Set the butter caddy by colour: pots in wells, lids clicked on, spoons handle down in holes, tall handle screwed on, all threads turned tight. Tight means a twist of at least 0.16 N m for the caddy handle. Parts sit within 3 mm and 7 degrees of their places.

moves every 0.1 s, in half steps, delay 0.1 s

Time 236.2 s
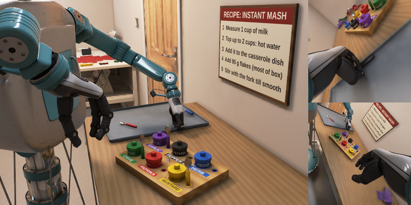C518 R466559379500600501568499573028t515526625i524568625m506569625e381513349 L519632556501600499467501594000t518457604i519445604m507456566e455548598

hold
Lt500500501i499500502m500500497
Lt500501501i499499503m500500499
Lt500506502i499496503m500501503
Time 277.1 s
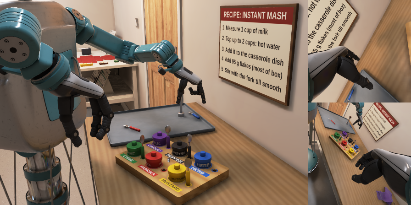C518 R466559379500600501568500573028t515526625i524568625m506569625e381513349 L533591533501599512400499509057t515503625i515406626m506456574e465549590

L508504560509488500500t500498499i500502499
L508506560509490500500t500495500i500504500
L508508560511490501500t500496500i500503500
L506508559511488501500t500491501i500507501m500500497e492484516
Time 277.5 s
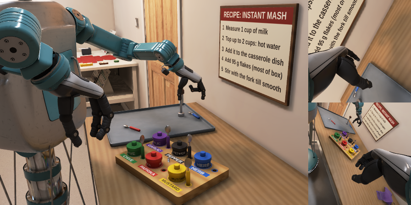C518 R466559379500600501568500573028t515526625i524568625m506569625e381513349 L535593548500598520400500500051t515498624i515409625m506456574e462546594

L507508557511488501500t500496500i500504500m500501500e493484514
L509510558511488501500t500495500i500504500m500500501
L509512558511490501500t500497500i500503500
L508514560509490500500t500496500i500504500
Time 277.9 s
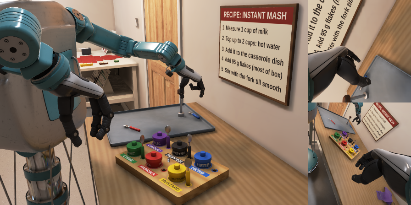C518 R466559379500600501568500573028t515526625i524568625m506569625e381513349 L536595559497597526400499492042t515493624i515414626m506457574e461544596

L508516560509488500500t500496500i500504500
L507518557511488501500i500504500
L508520555511490501500t500497500i500504500
L508522555511490501500t500497500i500505500
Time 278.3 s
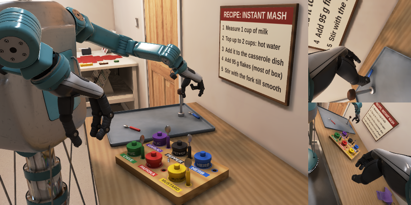C518 R466559379500600501568500573028t515526625i524568625m506569625e381513349 L538598571494594533401500484036t515489625i515419626m506456575e459543598

L508524555510488503500t500495500i500505500
L507528553510488503500i500505500
L507532548511490501500t500495500i500505500
L506538546511490501500t500496500i500505500
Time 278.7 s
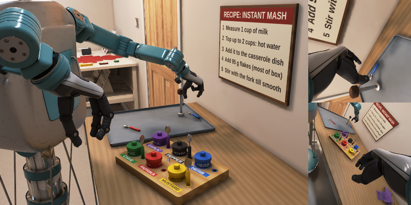C518 R466559379500600501568500573028t515526625i524568625m506569625e381513349 L539603583490592539403499475028t515484625i515425626m506456575e459545597

L507542544510488503500t500496500i500505500
L506548537510488503500t500496500i500505500
L504552527508490502500t500495500i500505500
L503554517508492502500t500495500
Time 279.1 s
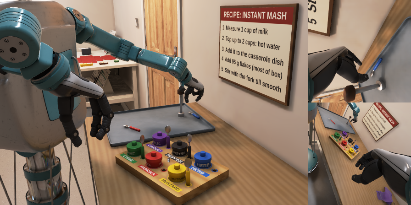C518 R466559379500600501568500573028t515526625i524568625m506569625e381513349 L541614593484588544406500467019t515478625i516432626m506456575e461549592

L503552508506494501500t500495500
L501534503504496502500t500498499i500503499
L500514500t500497500i499500500
hold
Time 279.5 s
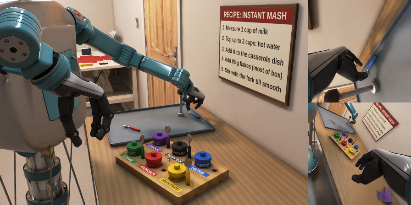C518 R466559379500600501568500573028t515526625i524568625m506569625e381513349 L541622594481587546407499463014t516474624i516435625m506456575e463553588

Li500499500
hold
hold
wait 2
L496516503e501500498
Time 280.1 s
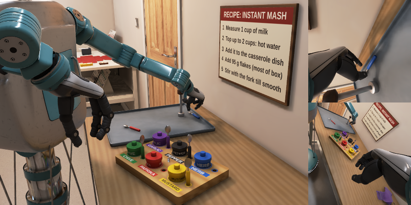C518 R466559379500600501568500573028t515526625i524568625m506569625e381513349 L541622594482587546407500464012t516472625i516434625m506456575e463553588

L494532504501500498500e500506496
L495530502
L498520499
L498512499
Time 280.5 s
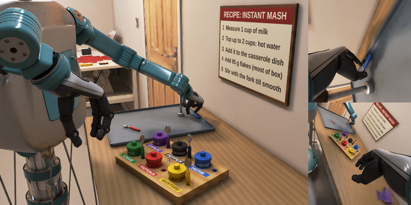C518 R466559380500600501568500573028t515526625i524568625m506569625e381513349 L540627594482587547407501463012t516472625i516434625m506456575e463555587

L496510498
L496508500
L494508499
L492508498
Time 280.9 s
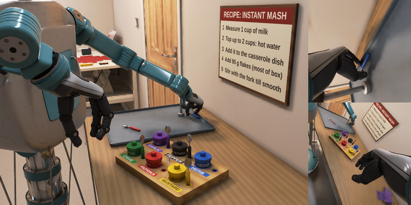C518 R466559379500600501568500573028t515526625i524568625m506569625e381513349 L540628594483587547407501464013t516472625i515432625m506456575e463555587

L490508497
L487508498i500503500
L487508498
hold
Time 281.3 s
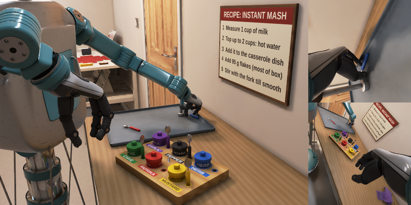C518 R466559379500600501568500573028t515526625i524568625m506569625e381513349 L538629593482587547407501464012t515472625i515434626m506456575e462556587

hold
Lt500501500i500499500
hold
L501500498500498500500t500498500i500503500
L506502496500480500500t500496499i500505499m500500499
L512504495499466502500t500494499i500506499m500500497
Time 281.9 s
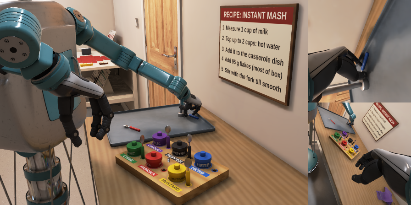C518 R466559380500600501568500573028t515526625i524568625m506569625e381513349 L538629593480587546409500458010t515471624i515436625m506456574e463556585

L510502494499474502500t501493498i501506498
Lt501495499m500500497
L500502500500498500500i501503499m500500497
Li500502500m500500497
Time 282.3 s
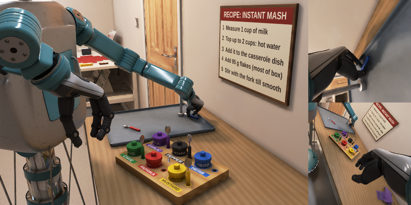C518 R466559379500600501568500573028t515526625i524568625m506569625e381513349 L539629592474587542415500448002t515465623i516441624m506456571e466558580

Li500501500m500500497
L501502498500502500500t500498500i500502500m500500497
L505500485501510498500m500500497
L512500468501518498500t500497500i500503500m500500497
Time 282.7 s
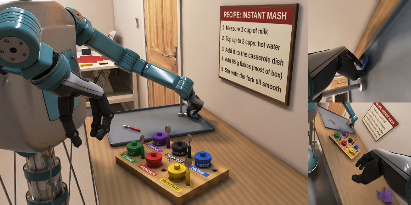C518 R466559379500600501568500573028t515526625i524568625m506569625e381513349 L539629592474587543414500449001t515465623i516441624m506456567e466558580

L513500457500516500500
L510500454500508500500t500498500i500502500
L507500454500490500500m500500501
L506500458500472500500m500500502
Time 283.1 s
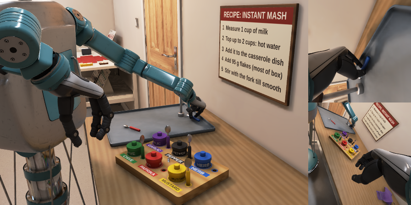C518 R466559379500600501568500573028t515526625i524568625m506569625e381513349 L541629583478587545410500456001t515465624i516442625m507456565e468559576

L500502460500464500500t501497499i500503499
L496500460500462500500m500500502
L491500460500468500500
L488502458500472500500i501504499
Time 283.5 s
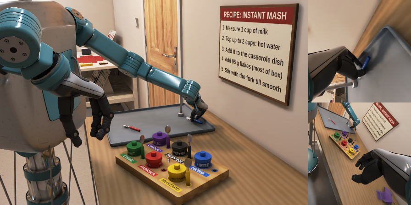C518 R466559379500600501568500573028t515526625i524568625m506569625e381513349 L541629574468587538424500435000t515464624i516442625m507456567e474560563

L485502459500474500500
L480502459500476500500i501503499
L479502462500480500500t501498500i500503499
L480502468500482500500t501497500i500504499
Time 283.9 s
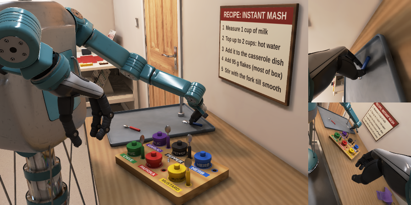C518 R466559379500600501568500573028t515526625i524568625m506569625e381513349 L537629565462587531437501422000t515464624i516441625m507456568e476561556

L488502480
L495504493499496502500t501496499i501505499m500500499
L498504499t501495498i501507498m500500498
hold
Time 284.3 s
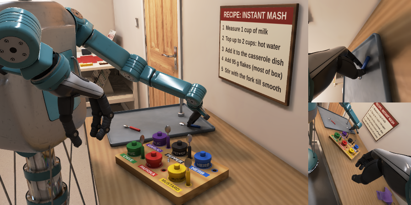C518 R466559379500600501568500573028t515526625i524568625m506569625e381513349 L534629562459587529443500418000t515463624i516441625m507456567e476561553

L498504499500500500500m500500498
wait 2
Lt501497499i501505498
Lt500499500i500502500
Lt500501500i500499500
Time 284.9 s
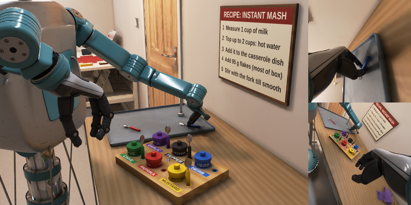C518 R466559379500600501568500573028t515526625i524568625m506569625e381513349 L534629561459587529443501418001t515464624i516442625m507456565e476561553

Lt500501500i500498500
Lt500502500i500498500
Lt500502500i499497500
Lt500504500i499495500
Lt500504500i499494500
Lt501504500i500494501
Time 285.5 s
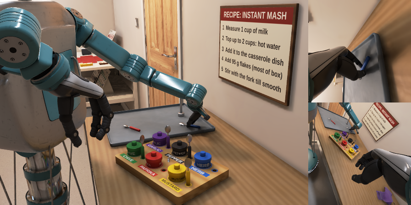C518 R466559379500600501568500573028t515526625i524568625m506569625e381513349 L534629561459587529443501418006t515468624i515438625m507456565e476561553

Lt501503500i500495501
L501498503t501504500i500495501m500500502
L500480504496500494500t501505501i500495501m500499504
L497460505489500486500t500505501i499495500m500500504e480498566
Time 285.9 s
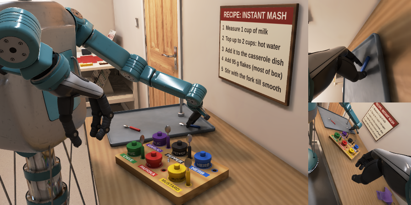C518 R466559379500600501568500573028t515526625i524568625m506569625e381513349 L534628561461588528443501418014t516472624i515432626m507456567e475562555

L495460506480500472500i500498500e463502591
L492470507473500460500m500500502e445508595
L492476507470498453500t500503500i500498500m500500502e435508593
L492476507468498452500i500499500
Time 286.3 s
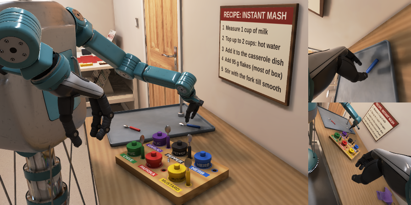C518 R466559379500600501568499573028t515526625i524568625m506569625e381513349 L534620562490599508444501417019t515477624i515429626m507456570e465563575

L489480508470500453500t500505500i500496500m499500502
L489482508471500456500m499500502
L494488504480500472500m500500502
Lt500501500m500500502
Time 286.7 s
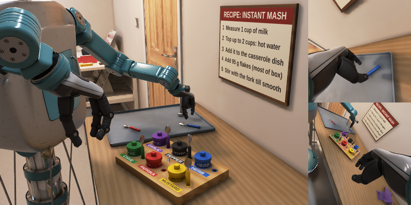C518 R466559380500600501568499573028t515526625i524568625m506569625e381513349 L533617563515598491444501417025t515481624i515426626m506456573e453562589

hold
Lm500500501
hold
Lt500503501i500496501
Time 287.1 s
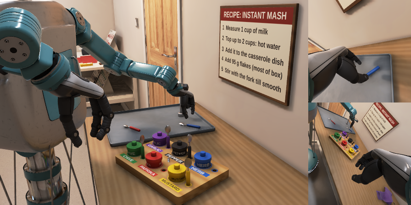C518 R466559379500600501568500573028t515526625i524568625m506569625e381513349 L533617563515598491444501417025t515481624i515425626m506456574e452562589

Lt500513501i499486501
Lt500523500i500477500
Lt500526498i500476497
Lt500519497i501484496
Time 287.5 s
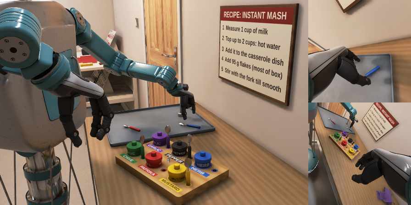C518 R466559379500600501568500573028t515526625i524568625m506569625e381513349 L533617563515598491444501417059t515503625i515401626m506456574e452562589

hold
hold
Lt500501500
hold
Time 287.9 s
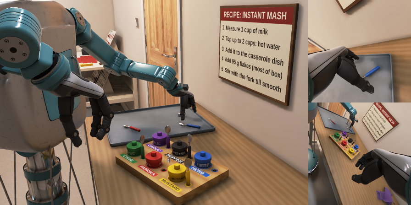C518 R466559379500600501568500573028t515526625i524568625m506569625e381513349 L533617563515598491444501417070t515512623i516399625m506456574e452562589

hold
hold
L500500500498500495500t500497501i500498500
L501502498496500491500i499501500
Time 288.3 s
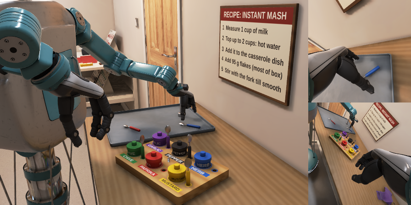C518 R466559379500600501568500573028t515526625i524568625m506569625e381513349 L533617562516598490444501417069t515512623i516398625m506456574e452562589

L501502498494500490500t500499500i500501500
L500504500492500489500t500495502i500506502
L500504500492498489500t500496500i500503500
L500506500494498490500t500496501i500503501
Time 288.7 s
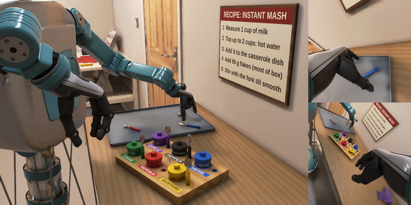C518 R466559379500600501568500573028t515526625i524568625m506569625e381513349 L534618562524596485444501417063t515508624i515403626m506456574e449562591

L500504500494500490500t500492502i500506501m500500499
L500504500494500490500t500497500i500503499m500500501
L500504500494500490500i500501499m500500501
L500506500494500490500t500500499i500499499
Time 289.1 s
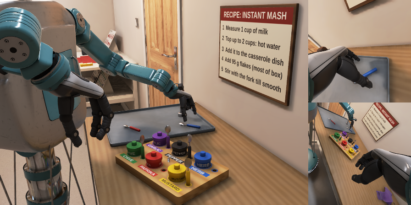C518 R466559379500600501568500573028t515526625i524568625m506569625e381513349 L534619562530593481445501417056t515502625i515407626m506456574e446563592

L500506500492500489500t500498499i500504499
L500506500492500489500t500494499
L499506502494500490500t500496500i500505496
L499506502494500490500t500496498i500505492
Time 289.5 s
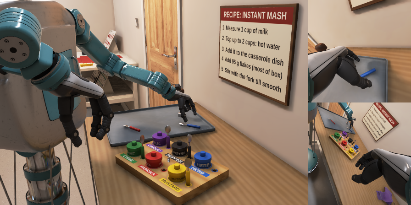C518 R466559379500600501568500573028t515526625i524568625m506569625e381513349 L534620562537590476445500417049t515498624i515412624m506456575e443563593

L499506502494500490500t500494493
L498506499494500490500i500504492e490498506
L498506499494500490500t500497494
L500506500494500490500t500495491i500504493
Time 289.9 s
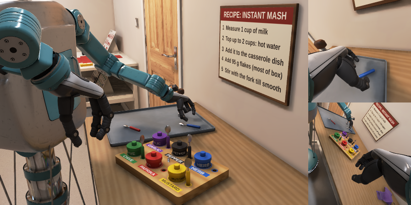C518 R466559379500600501568500573028t515526625i524568625m506569625e381513349 L534621562543586472445500417039t516491617i516418614m506456575e441563594

L499506502492498489500t500495492i500503495
L497506501492498489500t500495492i501504495
L498506499494500490500t500496495
L500506500494500490500t500499501i500501500
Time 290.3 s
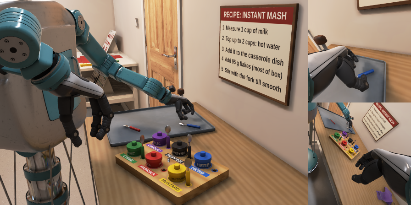C518 R466559379500600501568500573028t515526625i524568625m506569625e381513349 L534622562550581468445500416030t516484607i516423607m506456575e438564594

L499506502495500488500t500496499i500505499m500500498
L499506502495500488500i500505500m500501500
L499506502494500490500t501497498i501505500
L500508500494500490500t501496499i501505500m500500501
